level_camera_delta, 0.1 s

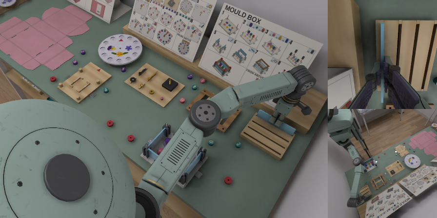R 451 926 610, 0 100 0, -63 0 -78, 4. Base. Camera 987, 0 81 58, 100 0 0

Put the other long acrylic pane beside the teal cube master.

R490462498500500500496 B500500500
